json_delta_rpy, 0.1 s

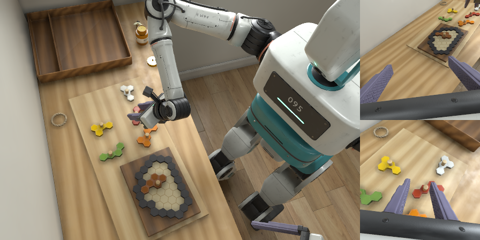R 417 -374 93, 18 -63 -76, -96 -27 0, 46. L 449 208 239, 45 -66 -60, -84 -54 -4, 128. Base. Camera 714 142 1083, -36 -35 -87, -79 60 8

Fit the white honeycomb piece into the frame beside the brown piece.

{"right": {"position": {"x": -7.3, "y": -22.3, "z": -2.9}, "rotation": {"roll": 0.0, "pitch": -0.3, "yaw": 0.9}}}
